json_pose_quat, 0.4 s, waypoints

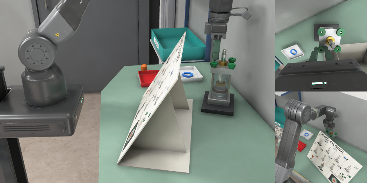R 666 44 182, 0 0 -100, -21 -98 0, 22. Base. Camera 373 -956 531, 1 90 -44, 100 -2 -2
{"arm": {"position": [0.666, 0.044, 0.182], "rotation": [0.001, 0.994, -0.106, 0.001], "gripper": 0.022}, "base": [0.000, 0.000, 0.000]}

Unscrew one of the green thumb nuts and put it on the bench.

{"arm": {"position": [0.666, 0.044, 0.185], "rotation": [0.001, 0.997, -0.080, 0.001], "gripper": 0.001}}
